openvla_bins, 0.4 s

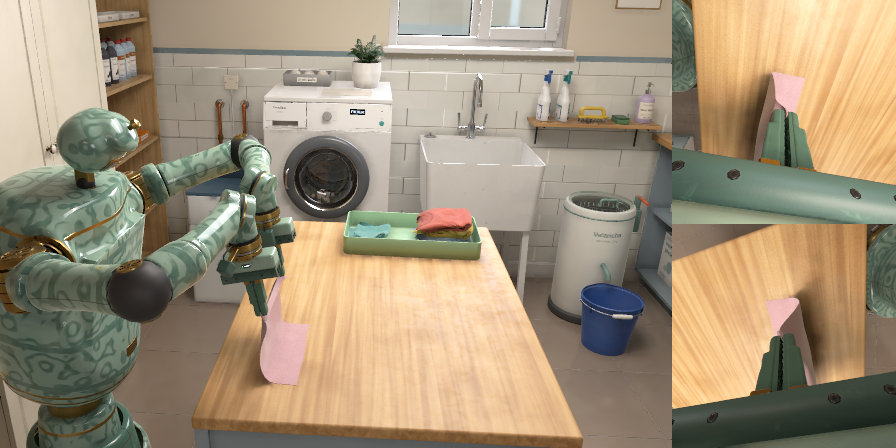R -150 170 1248, 19 92 34, -98 15 13, 2. L -134 110 1462, 19 93 32, 98 -15 -14, 2. Base. Camera 778, 1 -93 -36

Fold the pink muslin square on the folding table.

104 147 137 129 125 135 0 104 146 137 129 125 134 10 128 128 128
